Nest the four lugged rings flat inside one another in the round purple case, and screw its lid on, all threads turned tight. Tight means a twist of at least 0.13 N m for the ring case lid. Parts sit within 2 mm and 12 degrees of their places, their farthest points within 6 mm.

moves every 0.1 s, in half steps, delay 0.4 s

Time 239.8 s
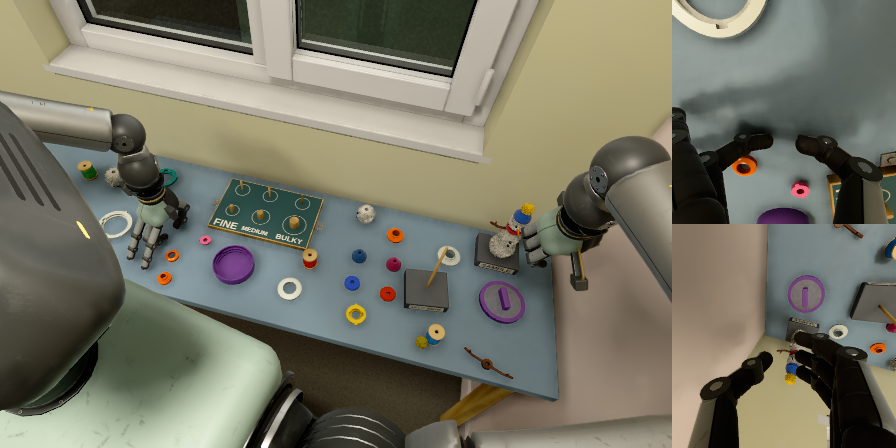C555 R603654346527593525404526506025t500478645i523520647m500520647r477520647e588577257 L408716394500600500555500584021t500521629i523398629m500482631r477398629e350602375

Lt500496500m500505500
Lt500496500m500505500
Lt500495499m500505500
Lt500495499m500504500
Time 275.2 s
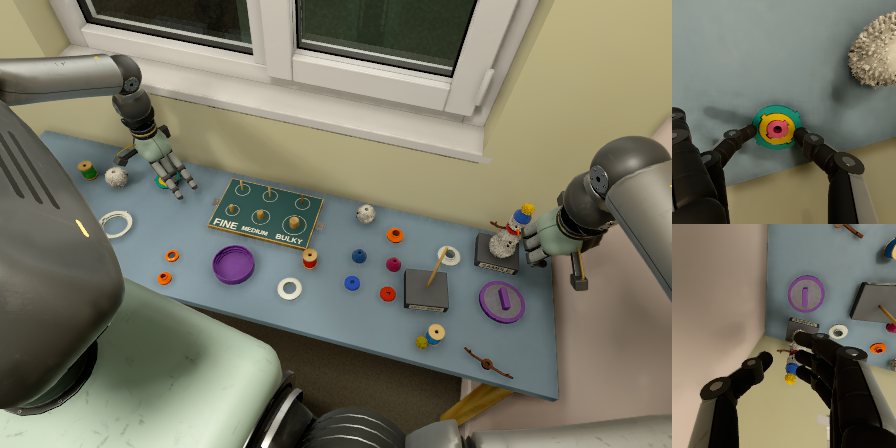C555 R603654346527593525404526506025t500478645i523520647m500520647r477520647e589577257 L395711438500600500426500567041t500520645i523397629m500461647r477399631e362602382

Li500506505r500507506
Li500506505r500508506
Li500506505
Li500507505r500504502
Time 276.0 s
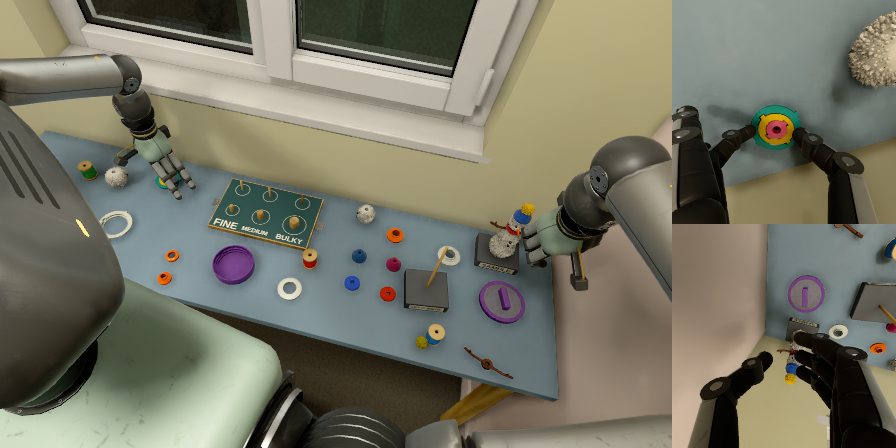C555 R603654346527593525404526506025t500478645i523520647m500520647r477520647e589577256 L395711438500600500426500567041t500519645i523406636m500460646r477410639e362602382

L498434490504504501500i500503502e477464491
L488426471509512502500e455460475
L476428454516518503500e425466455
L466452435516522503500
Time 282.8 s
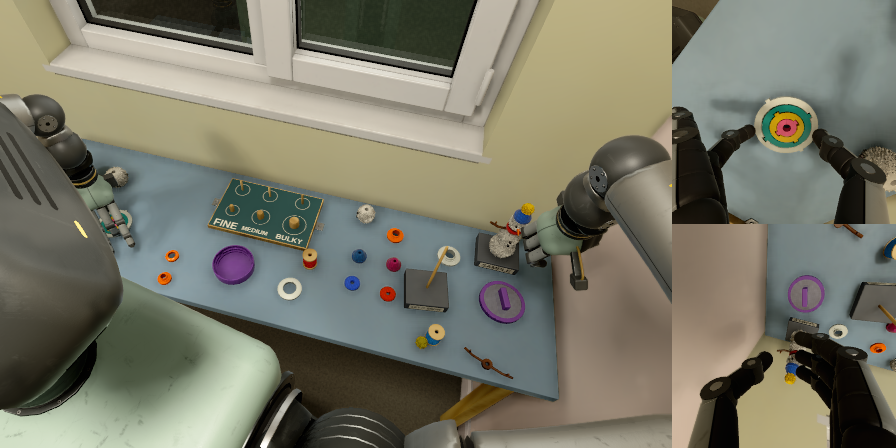C555 R603654346527593525404526506025t500478645i523520647m500520647r477520647e589577257 L373710399500600500450500587066t500543645i523400631m500459646r477398629e328601355

L498504499
hold
hold
L497500497
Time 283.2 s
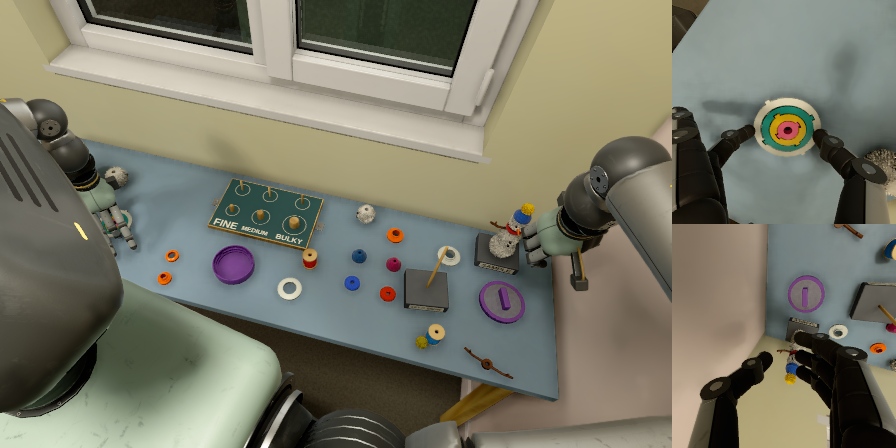C555 R603654346527593525404526506025t500478645i523520647m500520647r477520647e589577257 L374712399500600501450499587067t500543645i523400631m500459646r477398629e328601355

L497498497t500498500i500498498
Lt500495500
hold
Lt500495500
L500500497t500495500
hold
Lt500495500
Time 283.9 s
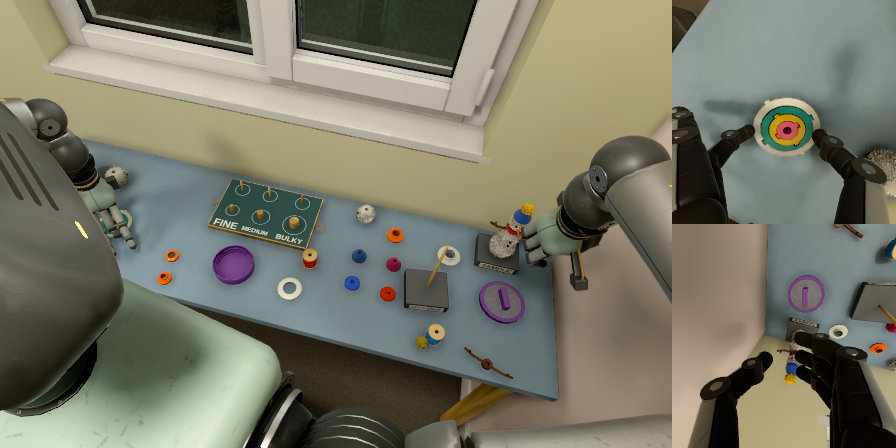C555 R603654346527593525404526506025t500478645i523520647m500520647r477520647e589577257 L373712399500600500450500587065t500541645i523400632m500458646r477398629e328601355

Lm500501500
Lt500495500
Lm500501500
Lt500495500
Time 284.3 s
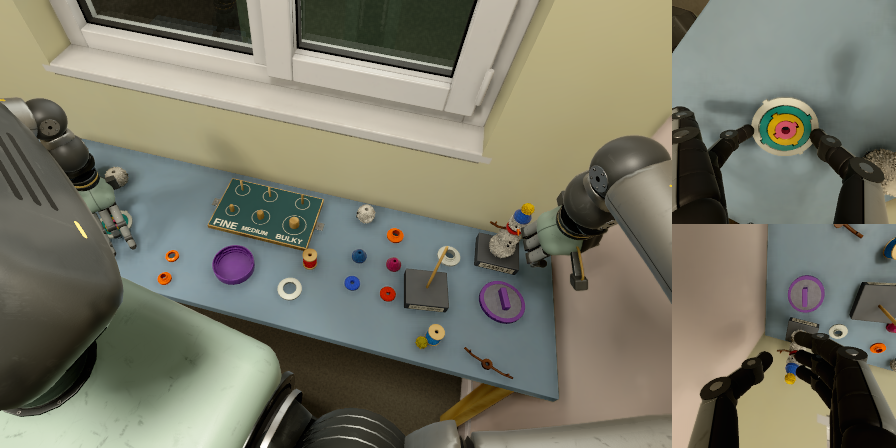C555 R603654346527593525404526506025t500478645i523520647m500520647r477520647e589577257 L373712399500600500450500587064t500539645i523401632m500457646r477398629e328601355

Lm500501500
Lt500495500m500501500
Lt500495500m500501500
Lm500501500
Lt500495500m500501500
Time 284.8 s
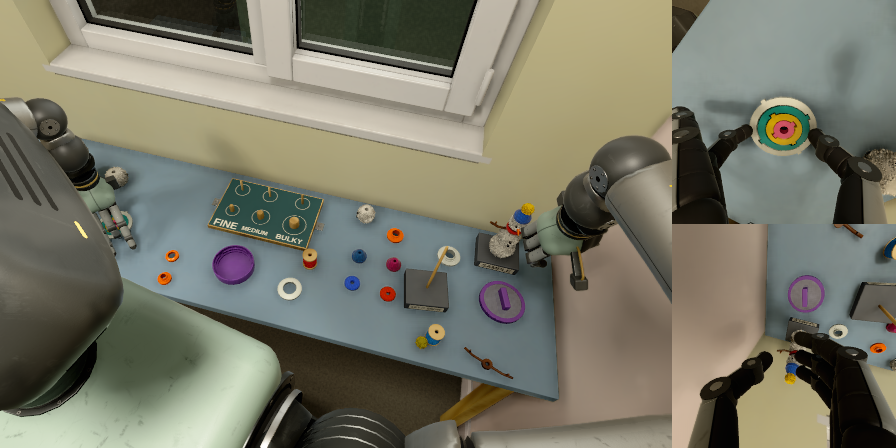C555 R603654346527593525404526506025t500478645i523520647m500520647r477520647e589577257 L373712399500600500450500587064t500537645i523401632m500456646r477398629e328601355

Lt500495500m500501500
Lt500495500m500501500
Lt500495500
Lt500495500m500501501
Lt500495500
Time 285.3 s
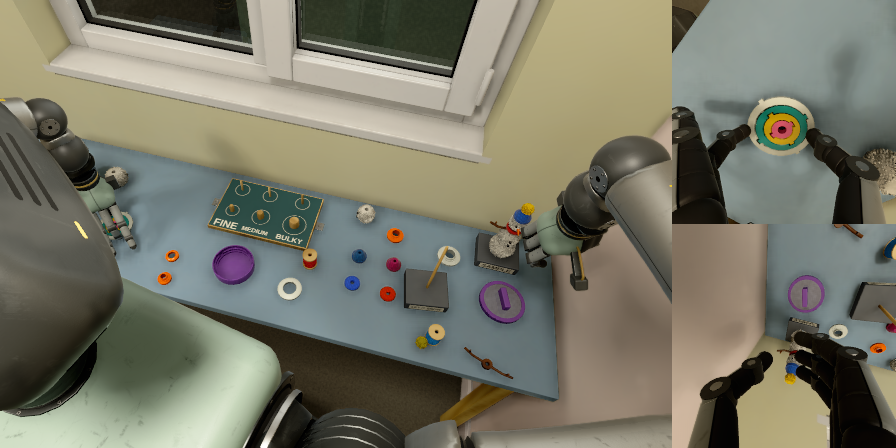C555 R603654346527593525404526506025t500478645i523520647m500520647r477520647e589577257 L373711399500600500450500587064t500535645i523401632m500454646r477398629e328601355

Lt500494500
Lm500501500
Lt500494500m500500499
Lt500497499m500503500
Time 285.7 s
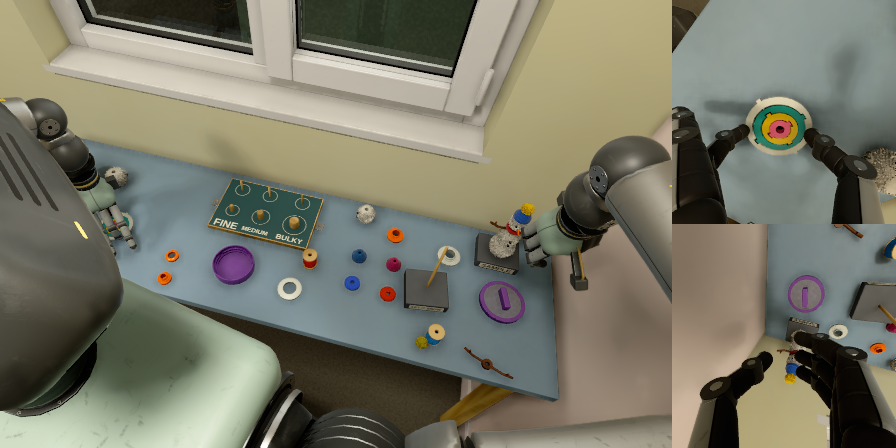C555 R603654346527593525404526506025t500478645i523520647m500520647r477520647e589577257 L373711399500600500450500587063t500532645i523401632m500452646r477398629e328601355

Lt500494498i500498498m500509500r500502502
Lt500491497i500502501m500515500r500505504
Lt500490498i500505504m500517500r500506505
Li500506505r500506505
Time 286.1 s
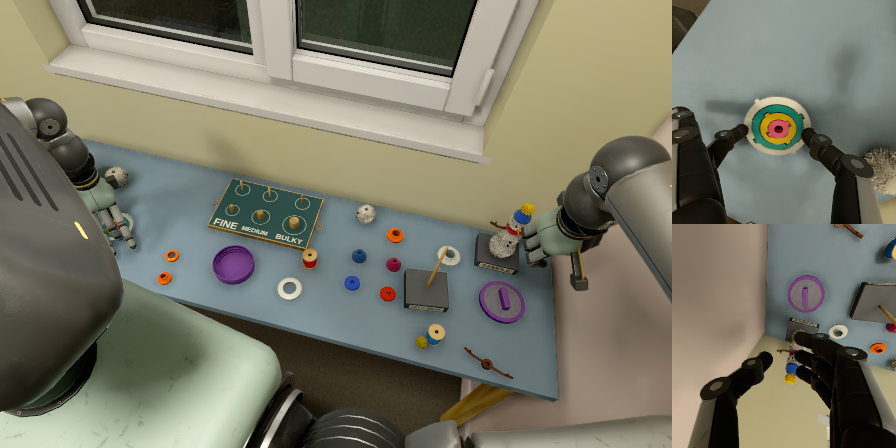C555 R603654346527593525404526506025t500478645i523520647m500520647r477520647e589577257 L373711399500600500450500587061t500529646i523401632m500451646r477398629e328601355

Li500504503r500506505
Li500503502r500507505
Lt500490497r500507504
Li500502501r500507504
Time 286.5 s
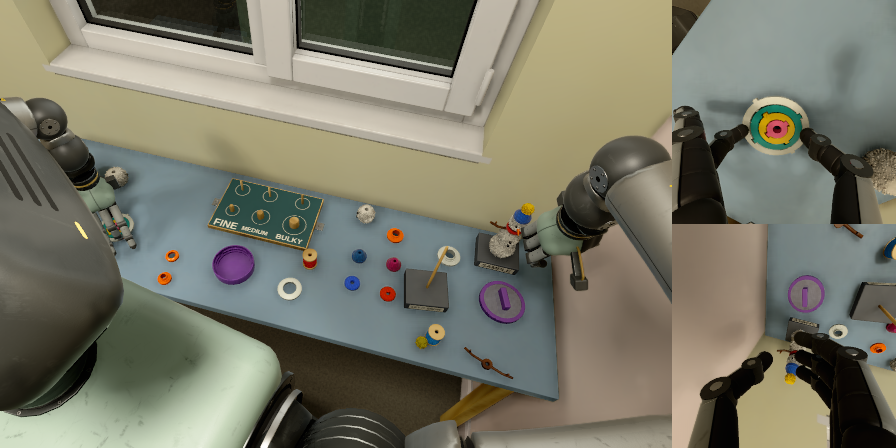C555 R603654346527593525404526506025t500478645i523520647m500520647r477520647e589577257 L374711399500600500450500587059t500528645i523406637m500451646r477402633e328601355

R498500499 L498500499i500503502r500507504
R498512499497500503500 L498488499i500503502r500507504
R500528500495500506500 L500474497i500504502r500507504
R502550501492500509500 L503452497501498498500i500502501r500506503
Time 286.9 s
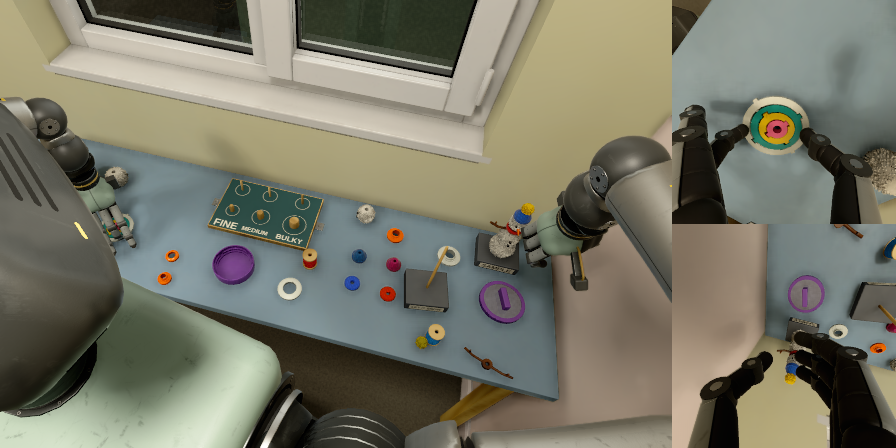C555 R603654346527593525404526506025t500478645i523520647m500520647r477520647e589577257 L374711399500600500450500587059t500528645i523410639m500451646r477410639e328601355

R500572500488500511500e499510538 L507434495503492500500i500501501r500505503
R499590502486500514500e497516553 L522430490506482500500i500503501
R499600504486500517500e496526560 L540436484508472499500i500502501
R502606504484500518500e494534566 L555456478508468496500i500500499
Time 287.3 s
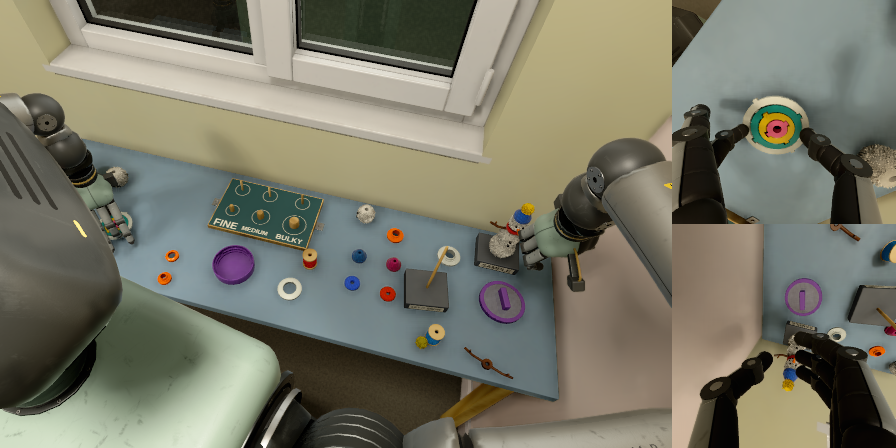C555 R603659346524595522403523506025t500478645i523520647m500520647r477520647e589578258 L374708399500600500450500587059t500528645i523414642m500451647r477418643e327601354

R502604504484500518500e491548569 L568474476508468496500i500502501
R500592503487500515500e491554560 L572486474508466496500
R499574502490500512500e489546551 L574492474507466495500i500505502
R499550502492500509500 L573494473505466494500
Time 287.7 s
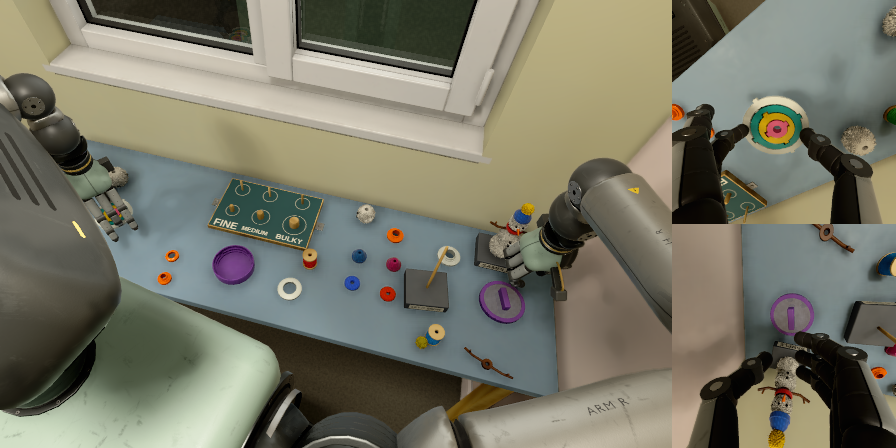C555 R603679347513599512401512504025t500478645i523520647m500520647r477520647e588582268 L380694397501600505437496578059t500528645i523417643m500451647r477422645e325600351

R498528499496500505500 L573496473504466493500
R498510499499500502500 L574496474502466494500i500502501
R500504497 L574498471500466494500
L576498472498466493500
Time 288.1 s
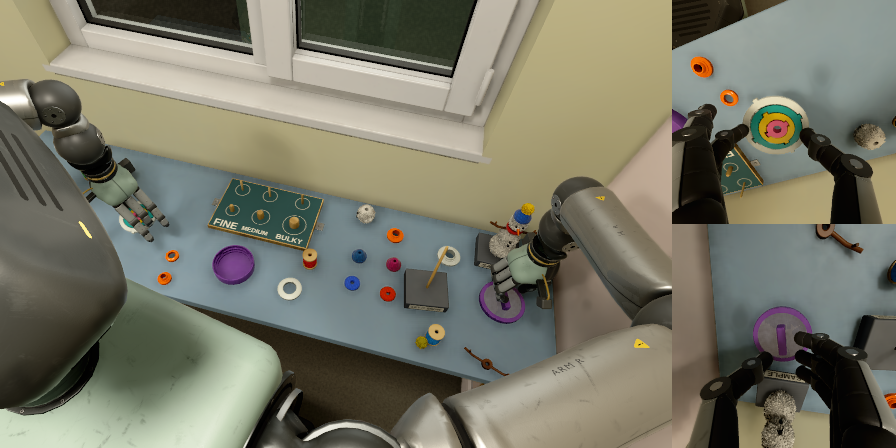C555 R603699348501600501400501503025t500478645i523520647m500520647r477520647e586593283 L398691391502599512418494557059t500528645i523421644m500451647r477422645e331598359

L574500474497466495500
L573500476495466496500e587484555
L573502476494466495500e592476549
L573502476493466496500e587480542
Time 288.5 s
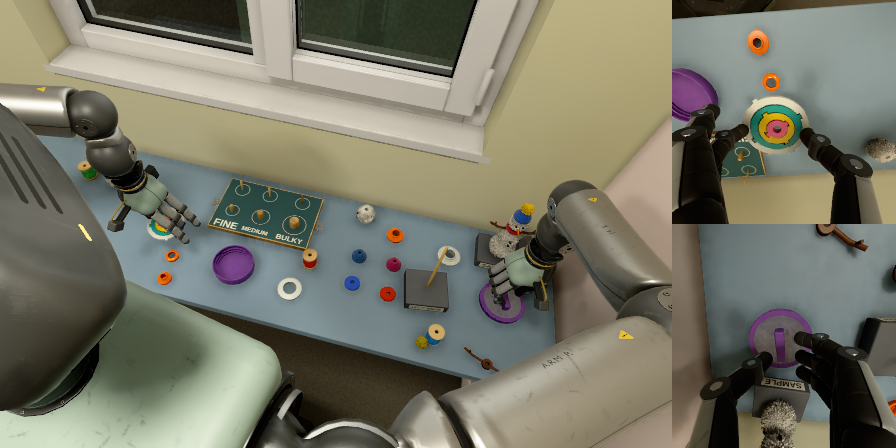C555 R603701348500600500400500503025t500478645i523520647m500520647r477520647e585594284 L412691386502599513407497537059t500527645i523422645m500451647r477422645e340597368

L572504474491466498500e587494537
L572506474491466498500e586500531
L570508476490468499500e580494526
L559512480491472498500e572492517
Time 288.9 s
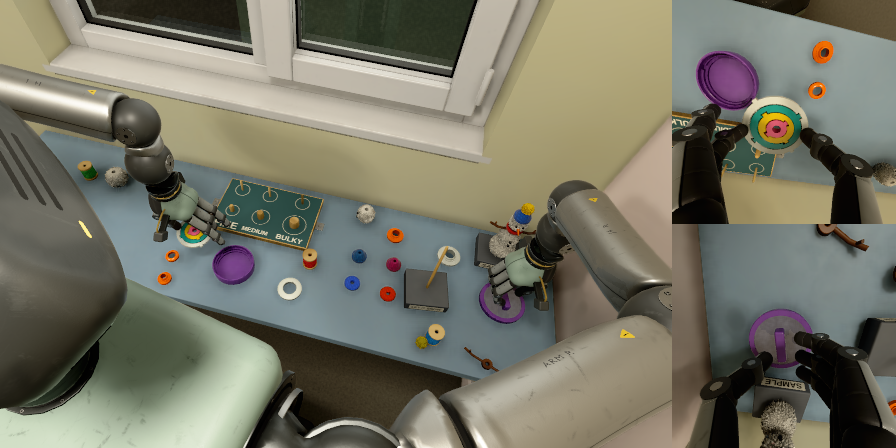C555 R603701348500600500400500503025t500478645i523520647m500520647r477520647e585594284 L428691381502599510401501512060t500528645i523423645m500451647r477422645e358594380

L544514485493476499500e558502509
L526514491494484500500e533508507
L510514495496490499500
L501508498
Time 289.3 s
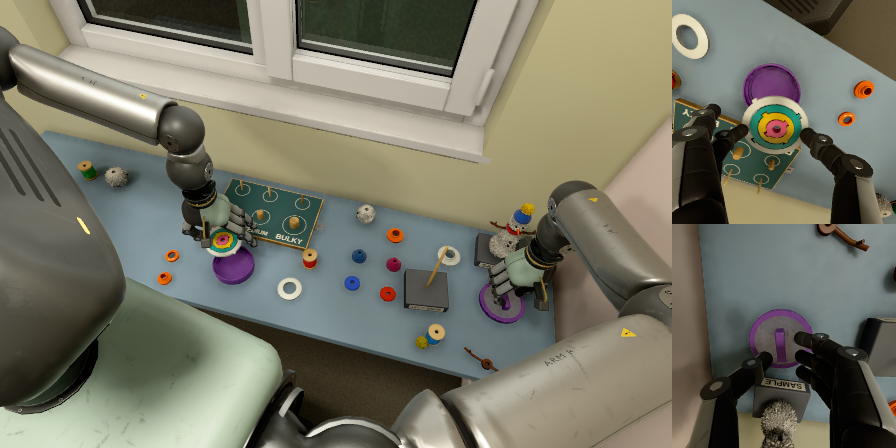C555 R603701348500600500400500503025t500478645i523520647m500520647r477520647e585594284 L444693376500600504401501487060t500528645i523423645m500451647r477422645e377592387

hold
L498500499
hold
hold
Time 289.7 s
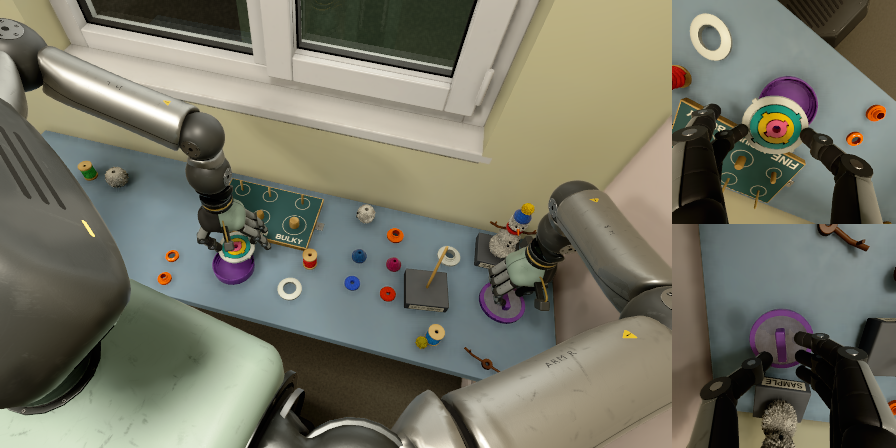C555 R603701348500600500400500503025t500478645i523520647m500520647r477520647e585594284 L449697374500600500403500476060t500528645i523423645m500451647r477422645e385593388

hold
hold
hold
hold
L497498500
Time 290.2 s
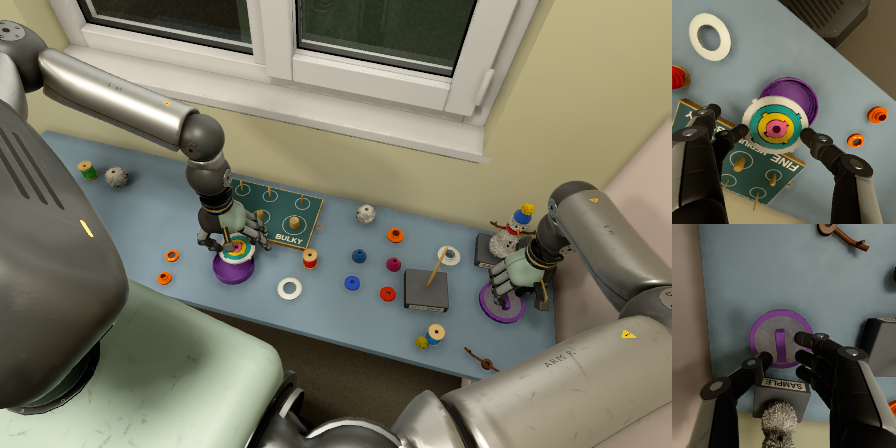C555 R603701348500600500400500503025t500478645i523520647m500520647r477520647e585594284 L449697374500600500403500476060t500528645i523423645m500451647r477422645e385593388

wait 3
L491510492
L486522486
L483530483
L485530484500498500500
L489526488
L494518495
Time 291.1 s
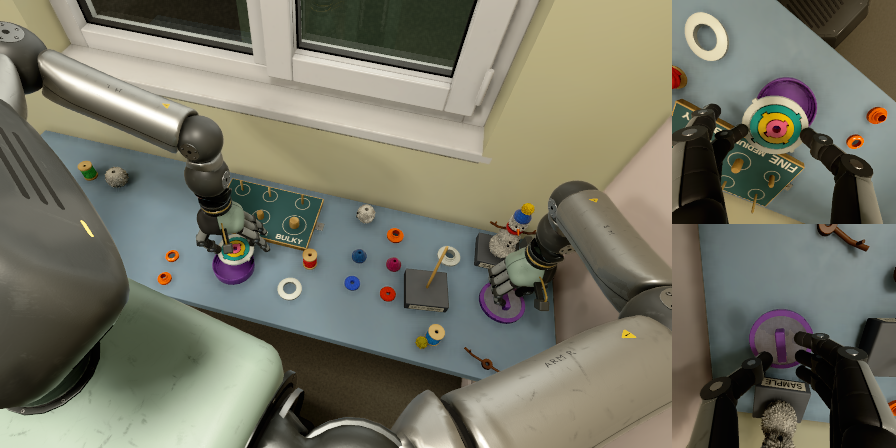C555 R603701348500600500400500503025t500478645i523520647m500520647r477520647e585594284 L448699374500600500403500476060t500528645i523423645m500451647r477422645e384594388

L497510497
hold
L498500499
hold
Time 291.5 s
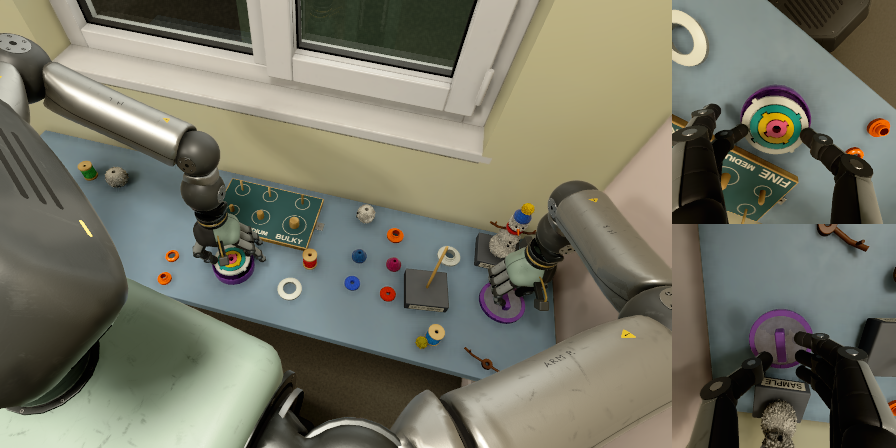C555 R603701348500600500400500503025t500478645i523520647m500520647r477520647e585594284 L446705371500600500403500475060t500528645i523423645m500451647r477422645e383598388

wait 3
L498500499
L500504497
L501508498
L500510500
L498508499
L498504499
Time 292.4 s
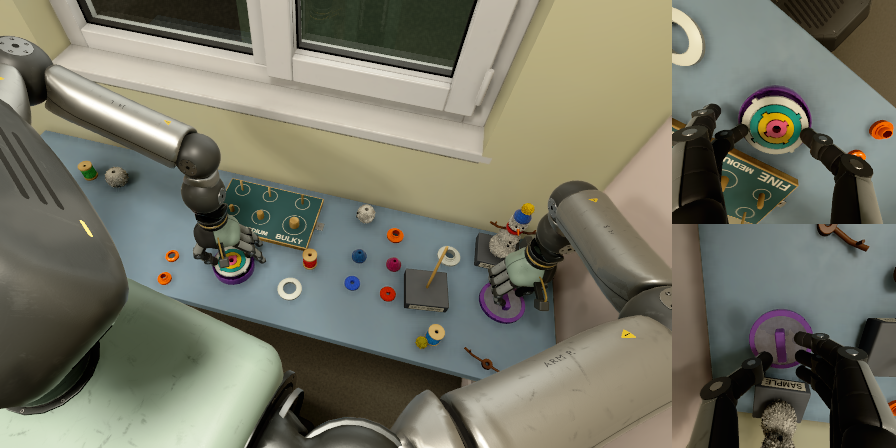C555 R603701348500600500400500503025t500478645i523520647m500520647r477520647e585594284 L446706371500600500403500475060t500528645i523423645m500451647r477422645e383600388

hold
hold
hold
Lt500492498i500497499m500516499r500498499
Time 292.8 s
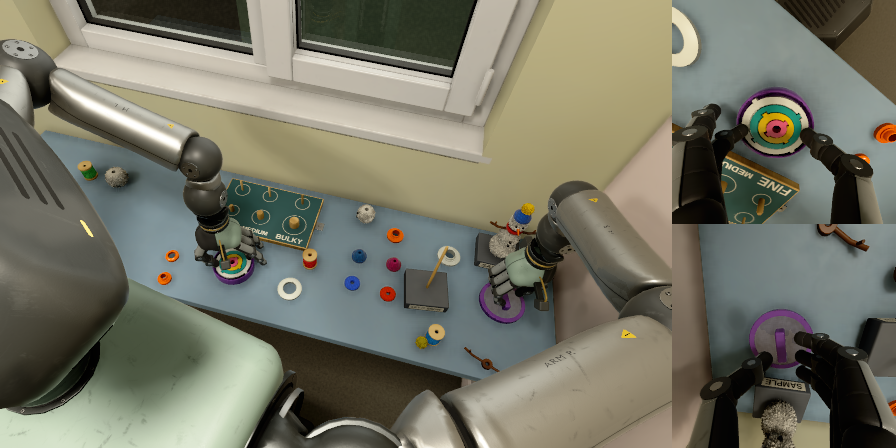C555 R603701348500600500400500503025t500478645i523520647m500520647r477520647e585594284 L446708371500600500403500475060t500528645i523423645m500451647r477422645e384601388

Lt500501499i500488494m500513499r500488494
Lt500510500i500482489m500510500r500486492
Lt500513500i500484489m500508500r500481487
Lt500522500i500485488m500501500r500485488
Lt500512500i500492494m500505500r500491493
Lt500502499i500501501m500511499r500502501
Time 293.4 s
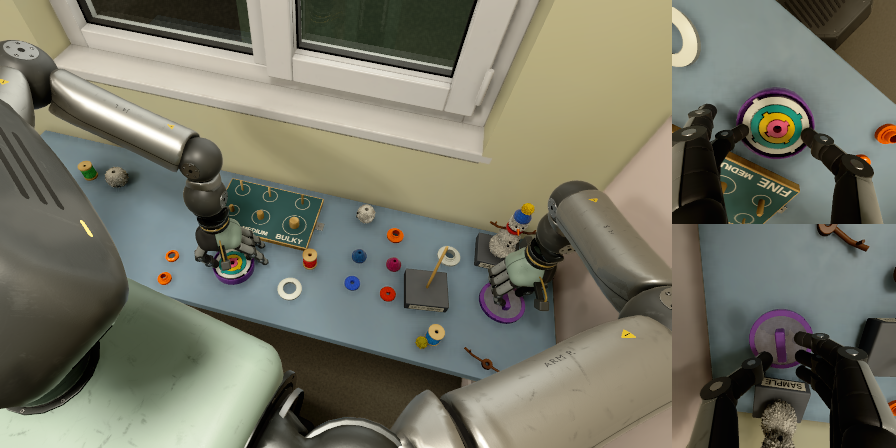C555 R603701348500600500400500503025t500478645i523520647m500520647r477520647e585594284 L446708371500600500403500475060t500530645i523416642m500453647r477415642e384601388

Lt500495499i500505504m500513499r500506505
L497498497t500491498i500506505m500511498r500506505
L498490499t500499500i500494496m500492501r500494495
L498476499t500502500m500488501
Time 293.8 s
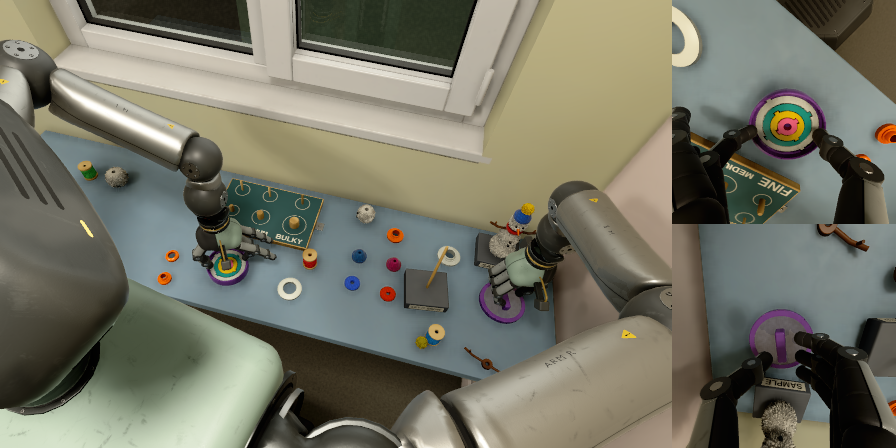C555 R603701348500600500400500503025t500478645i523520647m500520647r477520647e585594284 L446708371500600500403500475064t500544646i523400631m500462646r477400631e384601388

Re499502504 L498460499r500493494e497472500
L498456499e498470499
L498464499e501476498
L498476499
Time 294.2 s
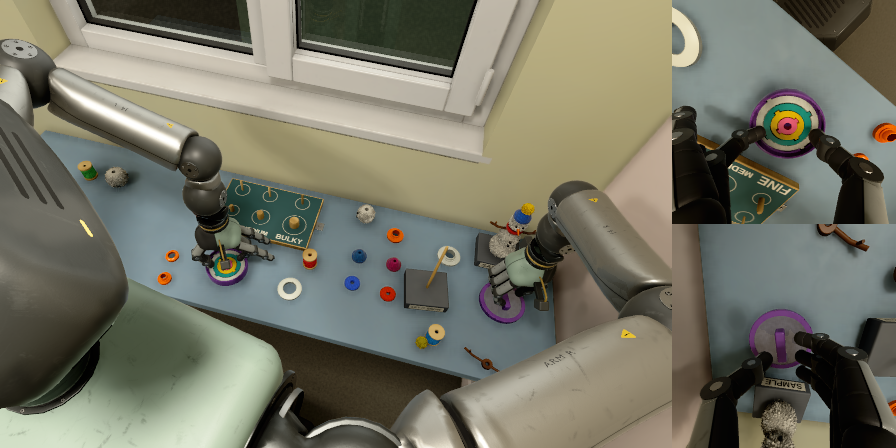C555 R603701348500600500400500503025t500478645i523520647m500520647r477520647e585594284 L446707371500600500403500475053t500539645i523402633m500468646r477402633e384601388

L498488499
L498496499
hold
hold
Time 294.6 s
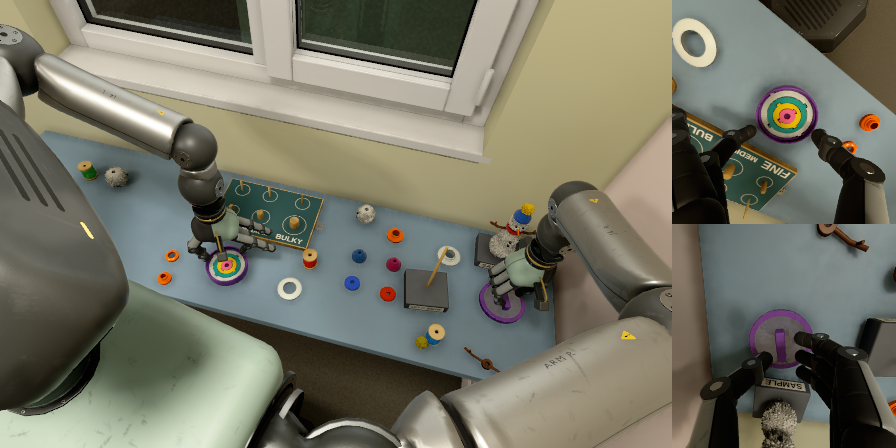C555 R603701348500600500400500503025t500478645i523520647m500520647r477520647e585594284 L446698371500600500403500475064t500541645i523398629m500460646r477398629e383594388

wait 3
R500508500
R502518501
R502530501
R502538501
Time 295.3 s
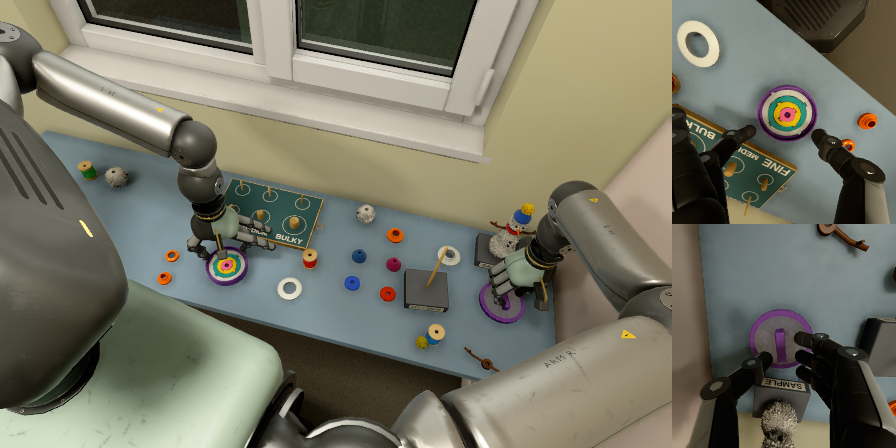C555 R603701348500600500400500503025t500478645i523520647m500520647r477520647e585594284 L446698371500600500403500475064t500541645i523398629m500460646r477398629e383594388

R500534500
R500522500500500500500
R498510499
hold
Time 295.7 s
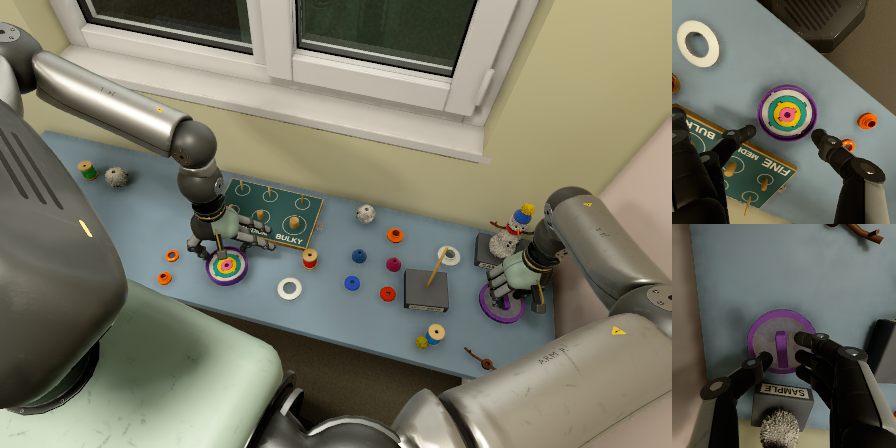C555 R604707348500600500400500503025t500478645i523520647m500520647r477520647e585598287 L446698371500600500403500475064t500541645i523398629m500460646r477398629e383594388

hold
Rt500501500i500499500m500499500r500499500
Rt500505500i500496500m500496500r500496500
hold
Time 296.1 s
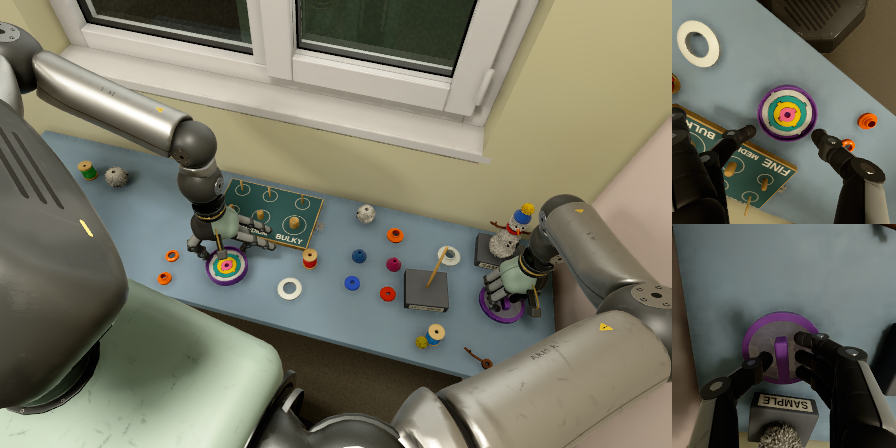C555 R604710348500600500400500503025t500478645i523520646m500520646r477520646e584600288 L446698371500600500403500475064t500541645i523398629m500460646r477398629e383594388

Rt500505500i500496500m500496500r500496500
Rt500500501i500496500m500496500r500496500
Rt500499500i500496500m500496500r500496500
Ri500496500m500496500r500496500
Ri500496500m500496500r500496500
Ri500496500m500496500r500495500
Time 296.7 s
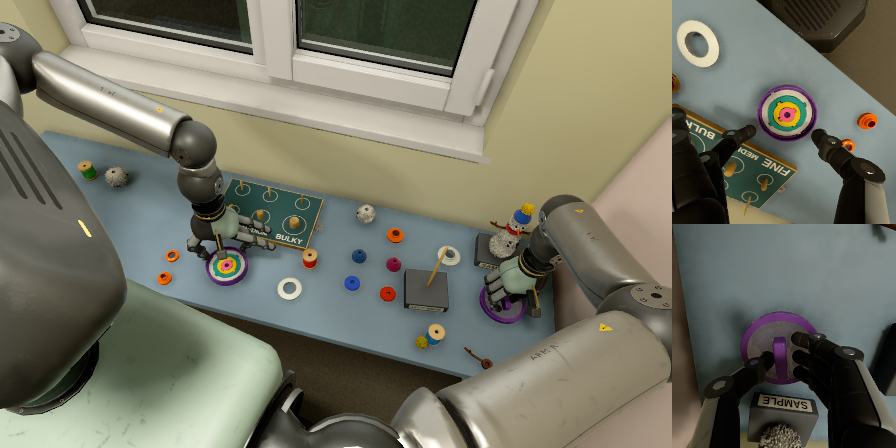C555 R604710348500600500400500503018t500481645i523517646m500517646r477517646e584600288 L446698371500600500403500475064t500541645i523398629m500460646r477398629e383594388

Ri500496500m500496500
Ri500495500m500495500r500495500
Ri500495500m500495500r500495500
Ri500495500m500495500r500495500
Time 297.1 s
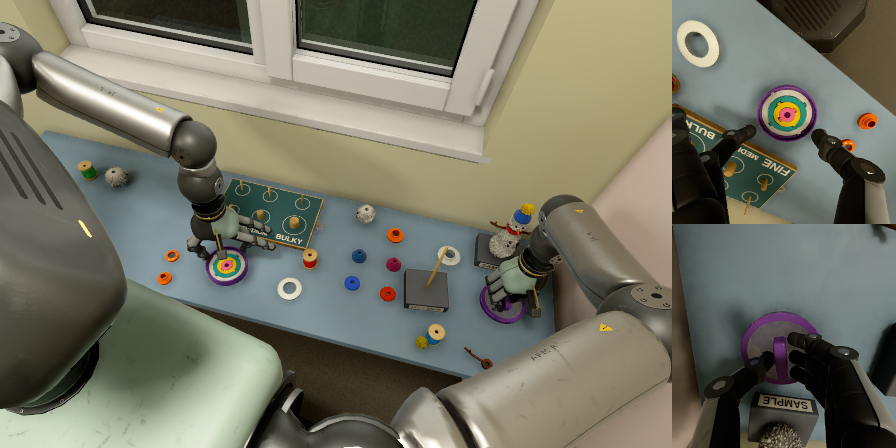C555 R604710348500600500400500503014t500480645i523512646m500512646r477512646e584600288 L446698371500600500403500475064t500541645i523398629m500460646r477398629e383594388

Rt500506498i500498499m500498499r500498499
Rt500517494i500495497m500495497r500495497
Rt500526489i500491495m500491495r500491495
Rt500527487i500488494m500488494r500488494
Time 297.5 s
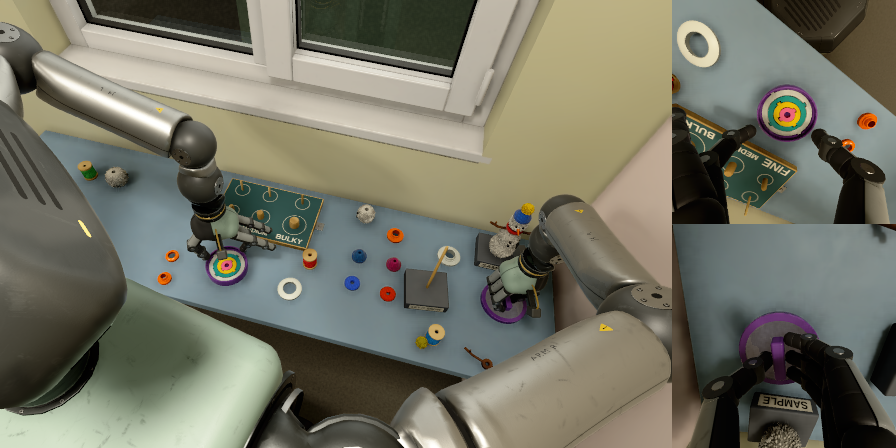C555 R604710348500600500400500503012t500479645i523508647m500508647r477508647e584600288 L446698371500600500403500475064t500541645i523398629m500460646r477398629e383594388

Ri500487494m500487494r500487494
Rr500486494
Rt500525488
hold
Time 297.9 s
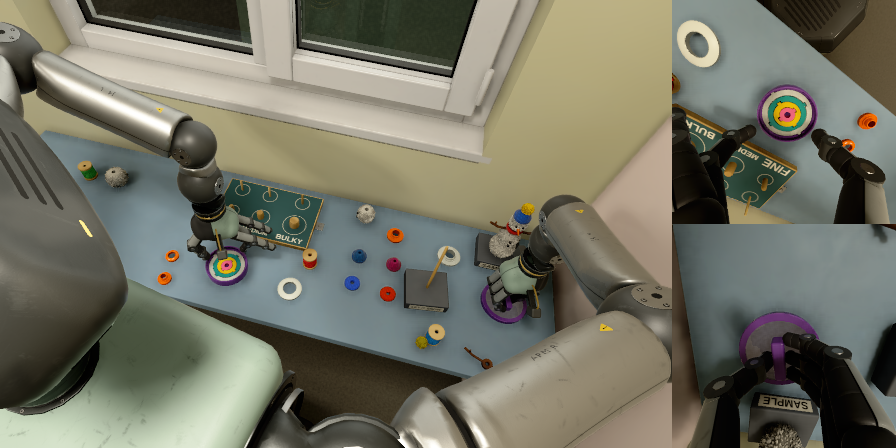C555 R604711348500600500400500503008t500482645i523508646m500508646r477507646e584600288 L446698371500600500403500475064t500541645i523398629m500460646r477398629e383594388

R498496499 L497498500
R498484499 L494488500504500501500
R497468497 L487476502508500499500
R494446495501496498500 L470466511514500499500
R486426488504490498500 L448464519518500500500
R468418473508480496500 L426466529524500502500e443472483
R448424456512472495500 L415470535526500504500e436462477
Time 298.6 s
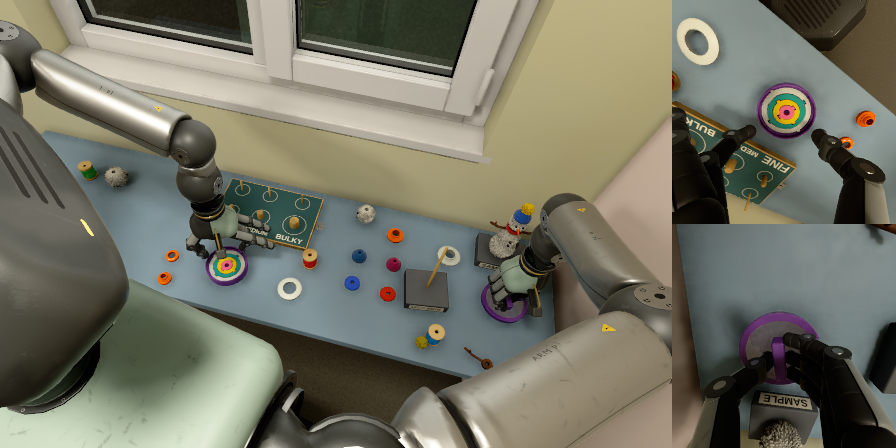C555 R604709348500600500400500503008t500482645i523508646m500507646r477507646e584599287 L446696371500600502403500475064t500541645i523398629m500460646r477398629e383593388

R431448442515468494500 L414472537524500502500e427470469
R422472434514466493500 L411474537524500502500e412490462
R416484432511464493500 L410476539520500504500e405502454
R412486433511464493500 L410478541517500504500
